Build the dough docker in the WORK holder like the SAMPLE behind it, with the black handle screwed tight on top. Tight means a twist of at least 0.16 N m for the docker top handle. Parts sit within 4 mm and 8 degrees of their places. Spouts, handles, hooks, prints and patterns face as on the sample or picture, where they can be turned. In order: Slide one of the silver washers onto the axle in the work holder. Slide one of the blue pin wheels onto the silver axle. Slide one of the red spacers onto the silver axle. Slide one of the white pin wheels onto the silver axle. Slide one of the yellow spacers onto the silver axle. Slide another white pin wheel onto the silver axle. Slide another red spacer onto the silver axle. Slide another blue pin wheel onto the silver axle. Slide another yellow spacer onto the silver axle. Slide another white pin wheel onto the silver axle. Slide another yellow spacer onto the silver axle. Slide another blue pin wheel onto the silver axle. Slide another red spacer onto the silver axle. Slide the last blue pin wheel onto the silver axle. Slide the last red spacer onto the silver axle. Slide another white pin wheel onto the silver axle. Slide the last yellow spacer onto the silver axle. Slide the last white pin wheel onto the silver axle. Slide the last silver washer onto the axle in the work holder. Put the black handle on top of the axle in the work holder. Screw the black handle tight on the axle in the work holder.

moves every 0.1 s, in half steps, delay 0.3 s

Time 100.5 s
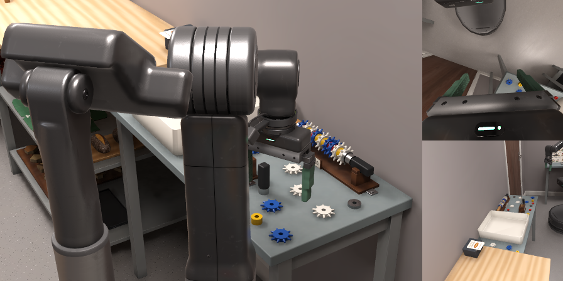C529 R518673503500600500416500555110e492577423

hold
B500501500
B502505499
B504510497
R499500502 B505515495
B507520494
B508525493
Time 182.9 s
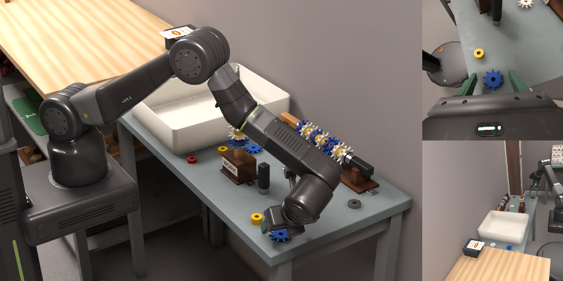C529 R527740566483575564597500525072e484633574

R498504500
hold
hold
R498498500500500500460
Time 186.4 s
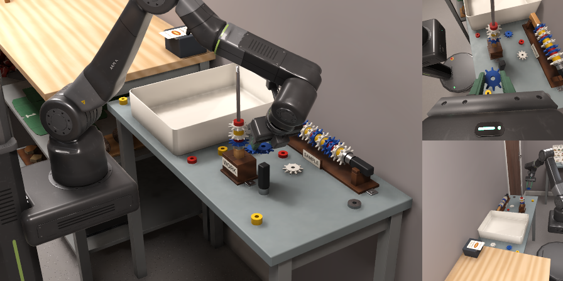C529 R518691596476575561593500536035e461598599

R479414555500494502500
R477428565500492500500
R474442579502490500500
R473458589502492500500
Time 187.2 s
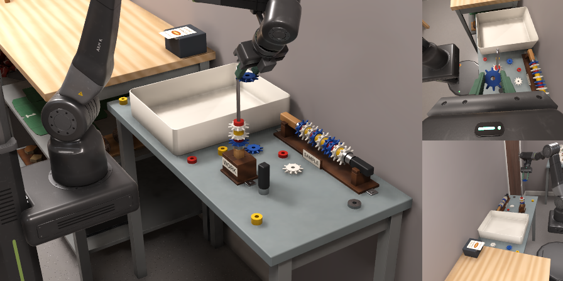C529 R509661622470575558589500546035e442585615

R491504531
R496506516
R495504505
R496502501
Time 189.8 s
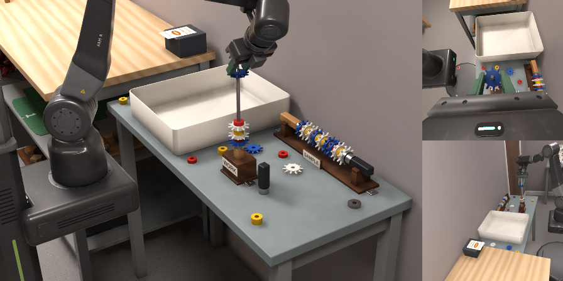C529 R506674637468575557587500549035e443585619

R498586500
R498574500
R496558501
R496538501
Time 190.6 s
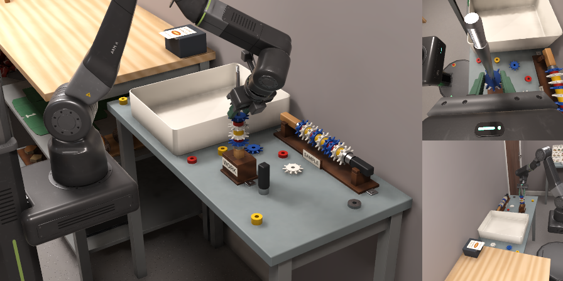C529 R506701637467575557587501549035e458593618

R498500500500500500500
hold
hold
hold
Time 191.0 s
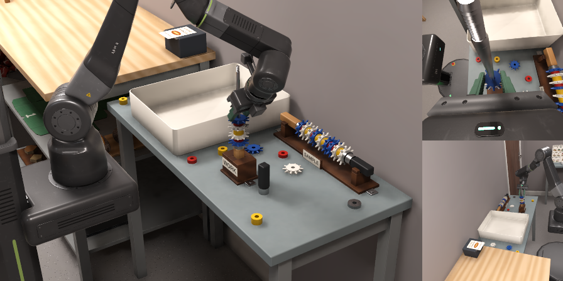C529 R506702637467576557587500550055e458593618

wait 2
R505494480
R514494455
R516508432500502500500
R517526419
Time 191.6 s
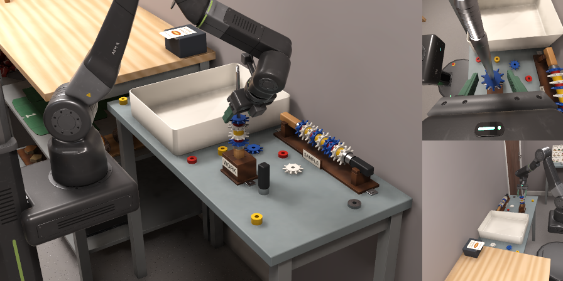C529 R507701635467576557587500550066e458593618

R516538416500502500500
R512546417500504500478
R507552420500504500500
R507556422500504498500
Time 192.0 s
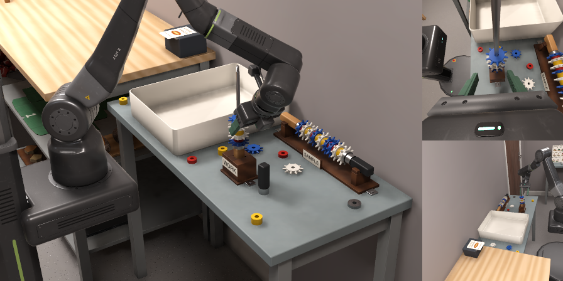C529 R511706618468575557588500548066e465598609

R506558424
R504560427
R503562431498502500500
R504562433
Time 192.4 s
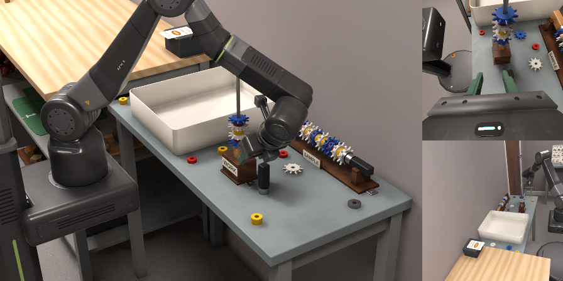C529 R513719601470575559589500546044e473607598

R504554443
R501544454
R500530469
R500520484
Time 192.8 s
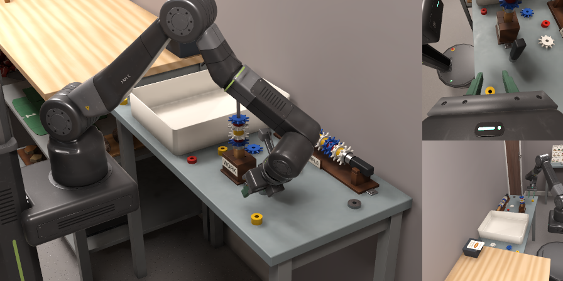C529 R514733585470575559589500545044e480618588

R498512492500502500500
R497506497
hold
hold
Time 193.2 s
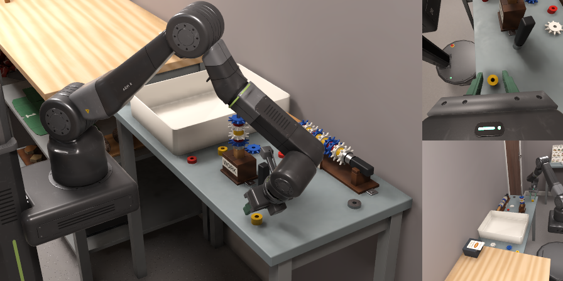C529 R514738581470575559589500545044e482623584

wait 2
R499516502
R499532502
R499530502
R498516500
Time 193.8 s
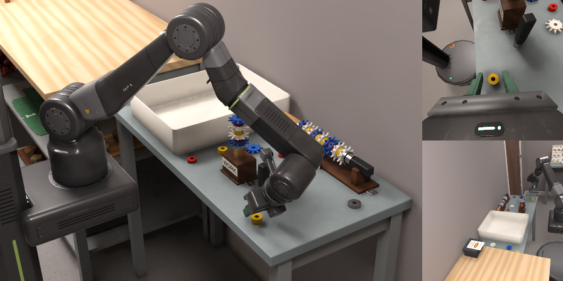C529 R514739581471575559590500544044e483624584

R498506500
hold
hold
R498498500500500498476
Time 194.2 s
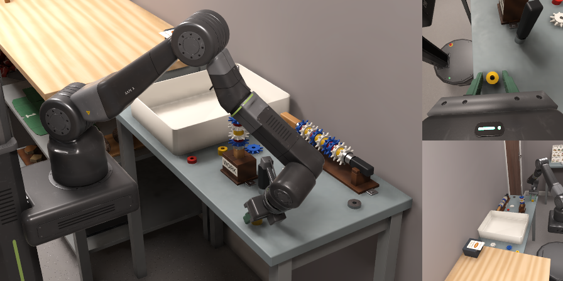C529 R514744581471575559590500544044e485627583

hold
hold
hold
hold
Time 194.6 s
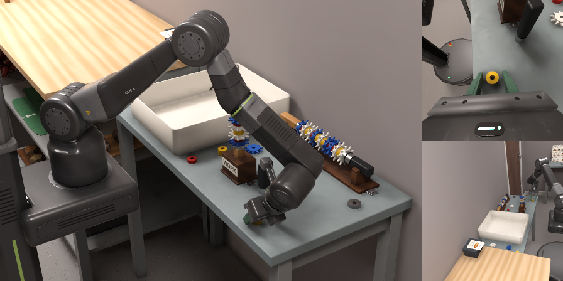C529 R514744581471576559590500544040e485626583

hold
hold
R496498501500500500490
hold
R498498500
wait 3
R497476511500498500500
R496448524
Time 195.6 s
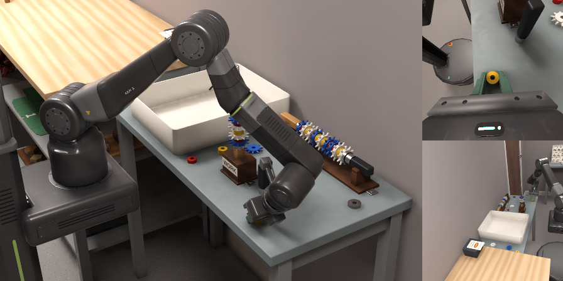C529 R514744581471576559590500544027e485626583

R493424537500498500500
R492412543500496500500
R492406543
R491402539
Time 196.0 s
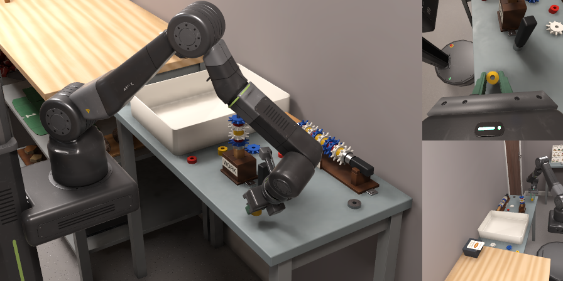C529 R513734586470576558589500545027e481619588

R491400537502498501500
R492400535
R494400532500498500500
R494400532500498500500
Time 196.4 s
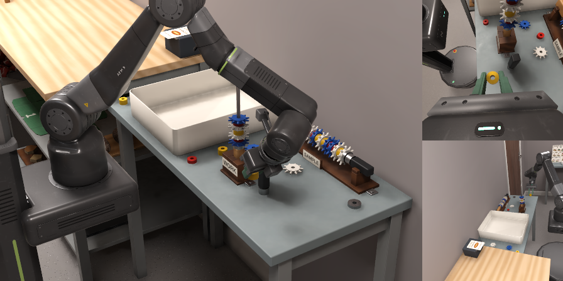C529 R512713595469576558588500547027e470605596

R494400532
R494400532
R492402535
R492404541
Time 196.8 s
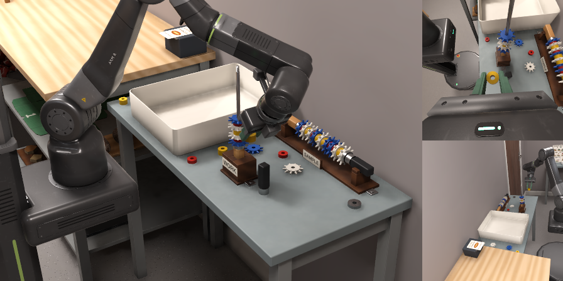C529 R511691602469576557588500548027e459595603

R490410552
R487418563
R486432576502498500500
R484452584
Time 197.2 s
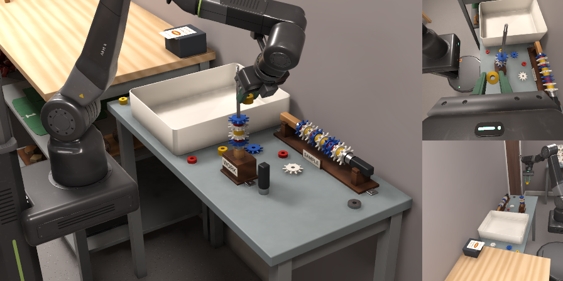C529 R510670611468576557588500548027e448588609

R484476584
R485496574500500500500
R490508552
R493512531
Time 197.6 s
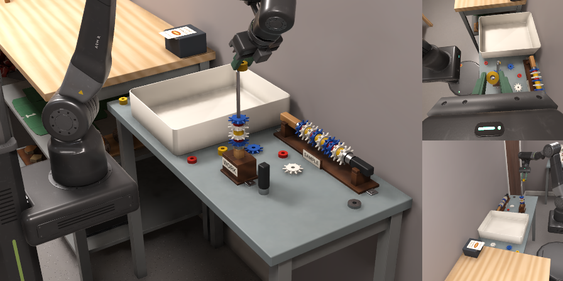C529 R507659629468576557587500549027e440584616

R497510513
R497506505
hold
hold
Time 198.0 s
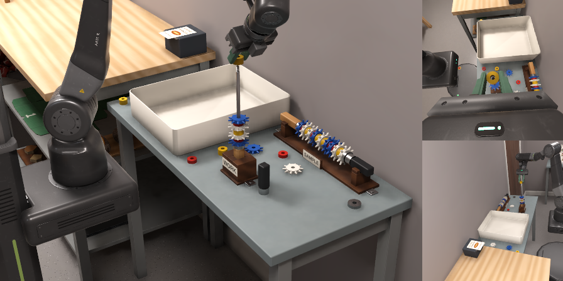C529 R506662637468576557587500549027e438584619

hold
R498500500
R498502500
R498506500
R498508500
R498510500
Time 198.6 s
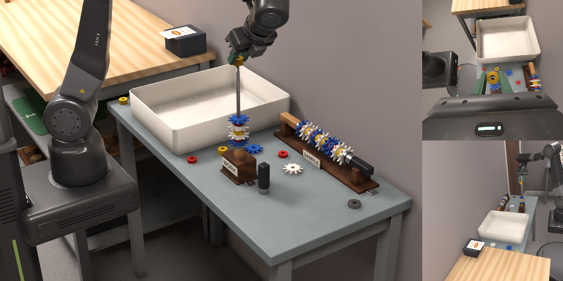C529 R506662637468576557587500549027e439584619

R496510501
R496510501
R498510500
R498510500
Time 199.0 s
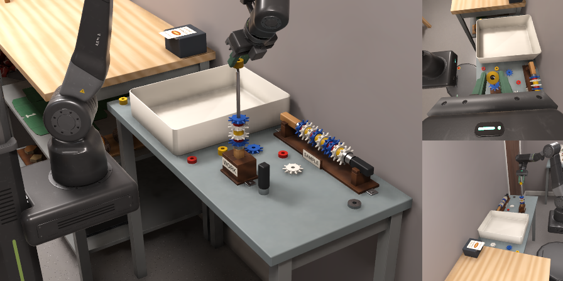C529 R506665637468576557587500549027e439584619

R498510499
R498508500
hold
hold
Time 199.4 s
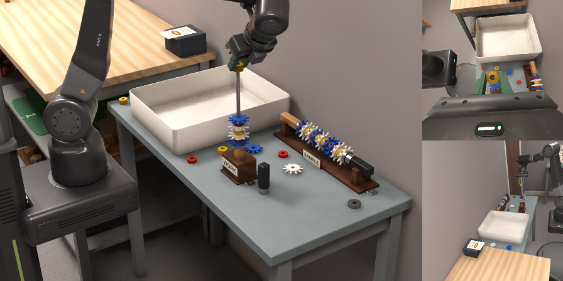C529 R506667637468576557587500549027e440584619

hold
R498526500
R498556500
R498582500
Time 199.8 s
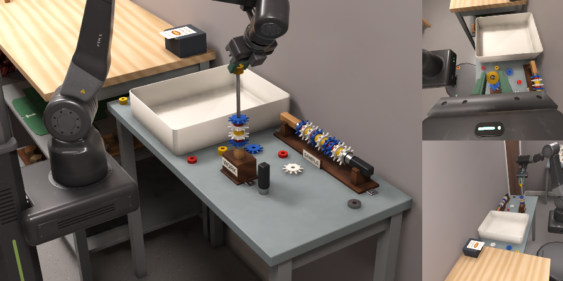C529 R506668637468576557587500549027e441585619

R498594500
R498594500
R498582500
R498560500
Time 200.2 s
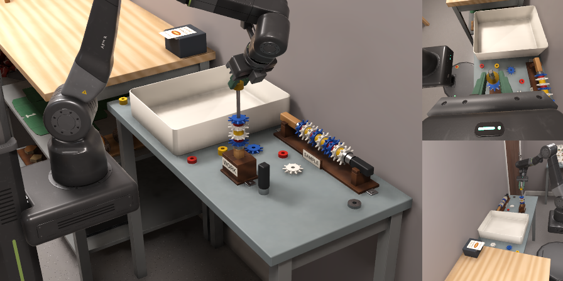C529 R506684637468575557587500549027e448588619

R498536500
R496518499
R496508499500500500515
R498502500
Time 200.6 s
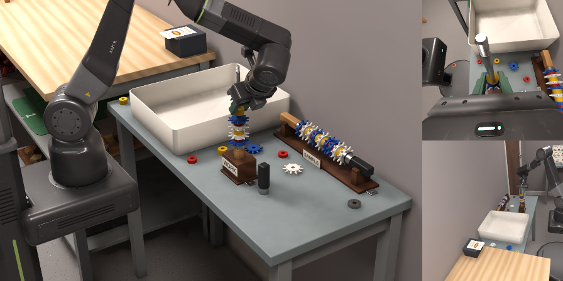C529 R506699637468575557587500549027e456592618

hold
hold
hold
hold
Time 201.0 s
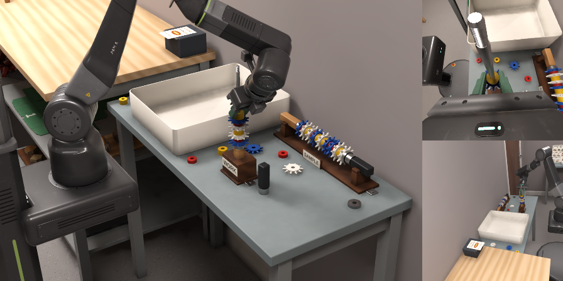C529 R506700637468575557587500549042e457592618

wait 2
R515494484500500500530
R535492467500502500500
R558508461500506500500
R574530467500508498500
R577552487500510498500
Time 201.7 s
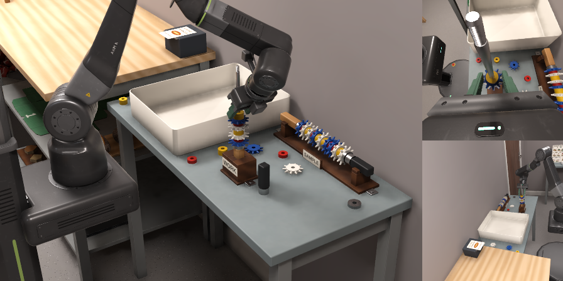C529 R508699634468575557587500549042e459594617

R570566507500514500500
R562574524500516500500
R554578534500516498500
R549580537500516498500
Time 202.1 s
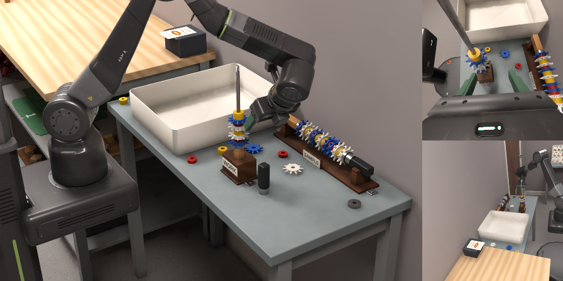C529 R524707629472575559590500543072e473604614

R544580534500516500500
R538572528500514500500
R530562521500512498500
R518544514500508498500
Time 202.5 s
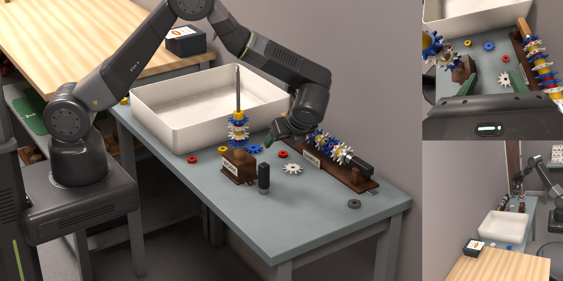C529 R537725636479575562595500532072e485617616

R508528508
R503514503
R500508502500502500500
R498502500
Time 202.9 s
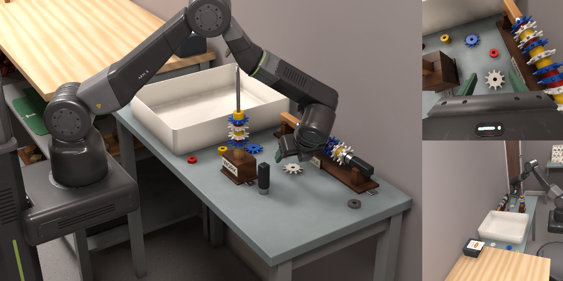C529 R543737640483575564597500525072e491624617

hold
hold
hold
R498510500500498498500
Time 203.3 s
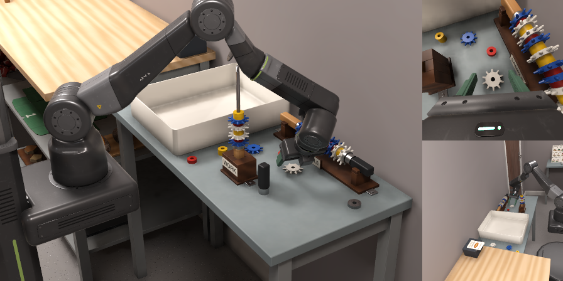C529 R543739640484575564597500524072e491625617

R497522503
R497520503500498500500
R496510501
R498504500
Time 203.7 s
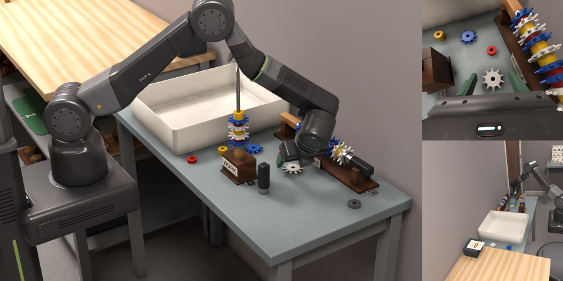C529 R543742640484576563597500525072e492626617

hold
R498498500
R498498500500500500460
R498498500500500500460
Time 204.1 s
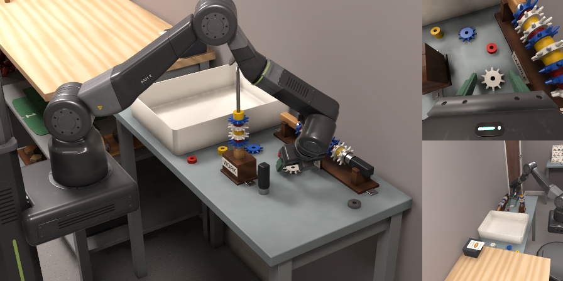C529 R543744640483575563597500526072e493628617

R498498500500500500460
hold
R498498500500500500468
hold
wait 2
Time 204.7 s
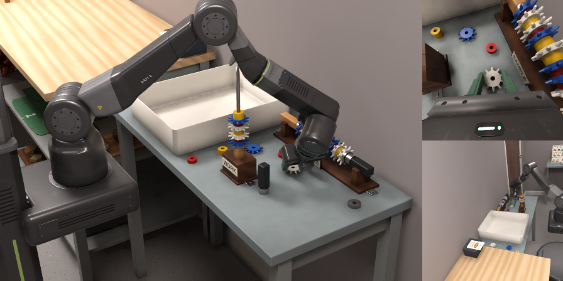C529 R543743640483575564597500526037e493628617

hold
R498498500500500500490
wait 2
R496472501
R496442501
R494414500500498498500
R492398500500494500500
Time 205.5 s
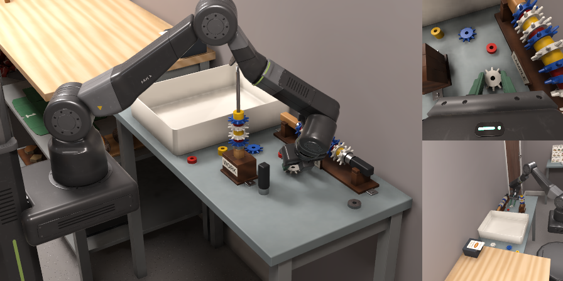C529 R543741640483575564597500526036e492626617

R492392500500492500500
R490392500500492500500
R485392500500492500500
R481392499500492500500
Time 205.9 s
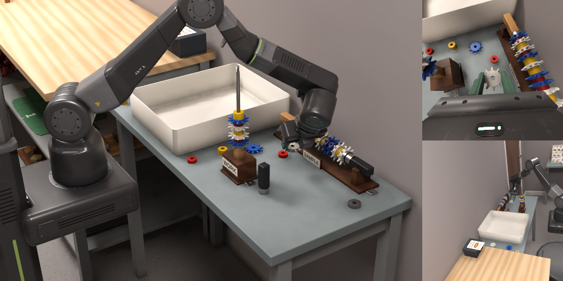C529 R542718640481576563595500530036e483615618

R477394500500494502500
R473394499500494500500
R467396498500492500500
R460398498500490500500
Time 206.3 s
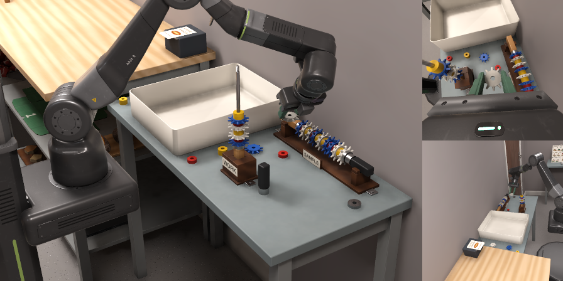C529 R539697640478576561594500534036e472604618

R454402497500490502500
R445406495502490501500
R433416494502490500500
R422430493500490500500
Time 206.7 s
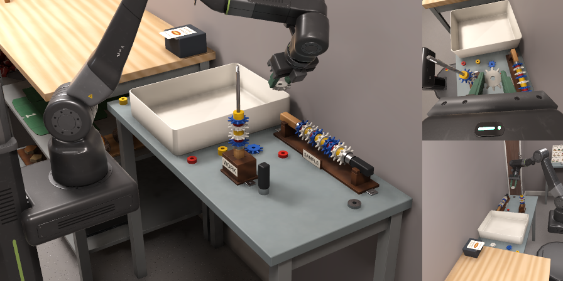C529 R529672639473576560591500541036e460594619

R418456494500490500500
R422482493500492500500
R441500494500494502500
R464508497
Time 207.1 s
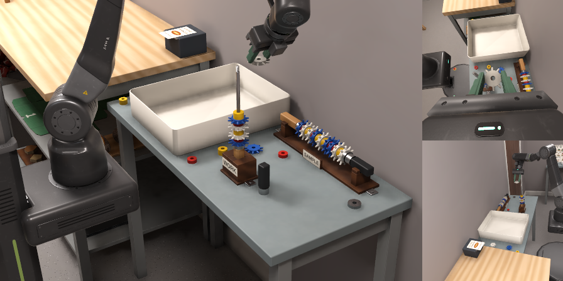C529 R515660638470576558588499547036e444586619

R484512500498498500500
R494508500
hold
R498500500
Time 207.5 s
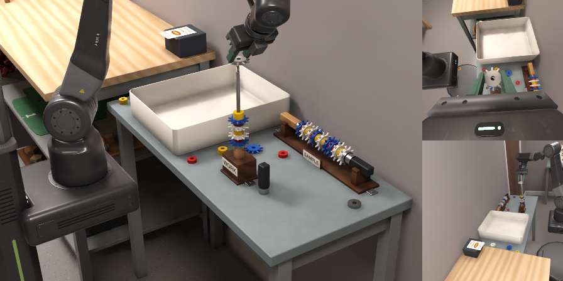C529 R506661637468575557587500549036e438584619

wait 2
R498500500
R498502500
R498504500
R498508500
R498510500
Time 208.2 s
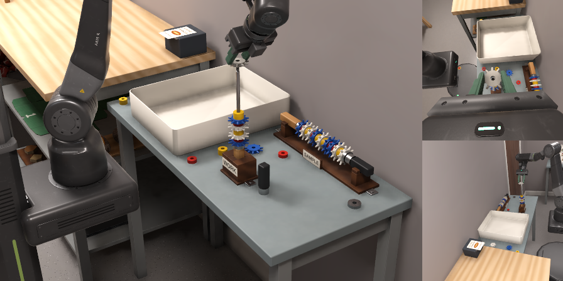C529 R506662637468576557587500549036e438584619

R498510500
R496510501
R496510501
R498510500
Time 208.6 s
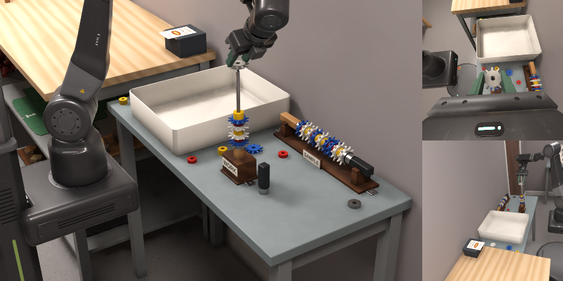C529 R506664637468576557587500549036e439584619

R498510500
R498508500
hold
hold
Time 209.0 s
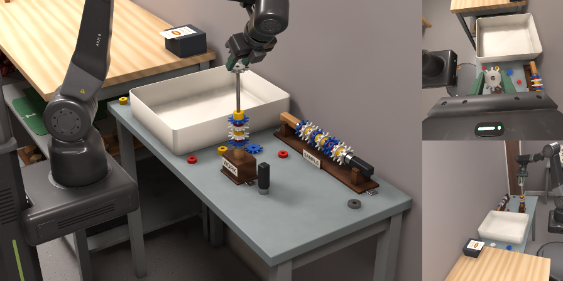C529 R506666637468576557587500549036e440584619

hold
R498522500
R498550500
R498574500
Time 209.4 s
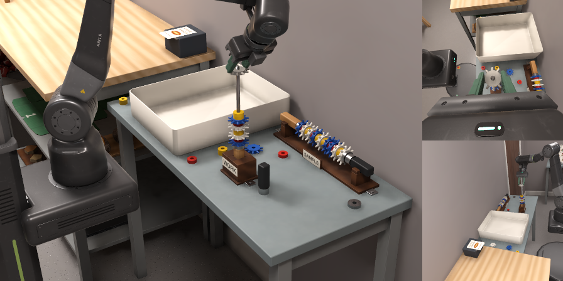C529 R506668637468576557587500549036e440584619

R498586500
R498582500
R498570500
R498548500
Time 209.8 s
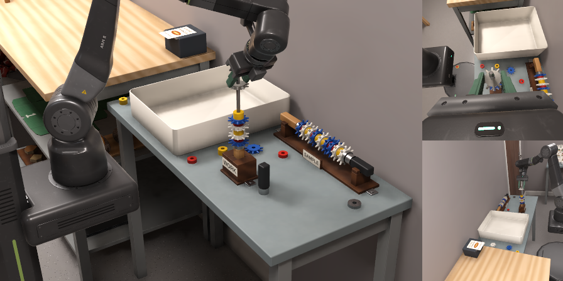C529 R506682637467575557587500549036e447587619

R496528501
R496514501
R498506500500500500530
R498502500
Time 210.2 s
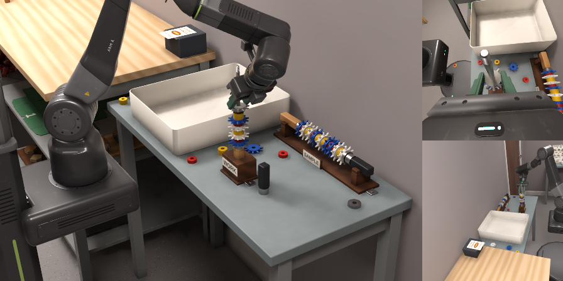C529 R506694637468576557587500549036e453590618

hold
hold
hold
hold
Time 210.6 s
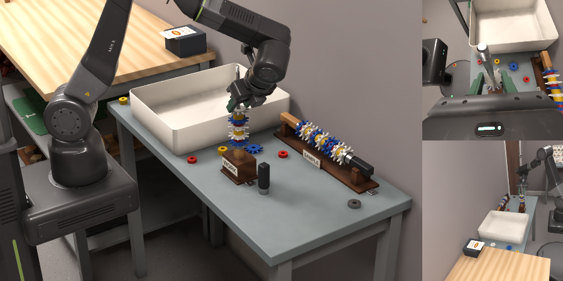C529 R506695637468576557587500549061e454591618

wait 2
R515486486500498498514
R537476474500494498500
R560478483495488497500
R573488504493482496500
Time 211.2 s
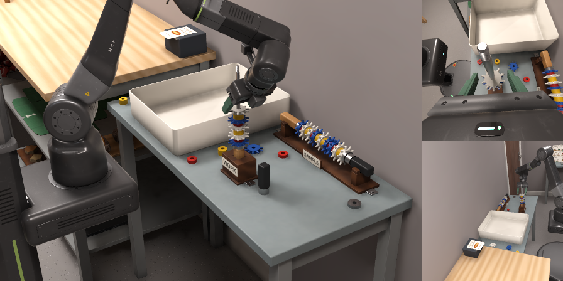C529 R507694636468576557587500550066e454591618

R565502539490480494500
R548514568489480490500
R520524588489482490500
R494534592491486490500
